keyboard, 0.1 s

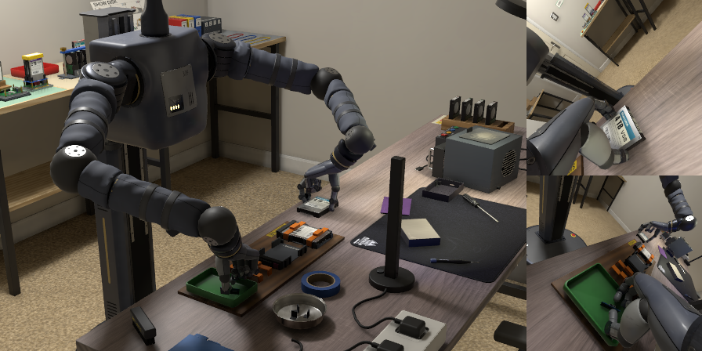R -72 777 1358, 0 100 0, 31 0 95, 7, tips 17 31 106, 18 62 108, 7 44 74, -10 40 65, -21 40 59. L 145 782 1828, -10 99 -12, 81 1 -59, 63, tips 15 -9 125, 23 -86 126, 7 -86 125, -10 -43 56, -22 -42 51. Base. Camera 798, 0 36 93, 100 1 0

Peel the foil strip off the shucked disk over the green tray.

R> r19 L> x15
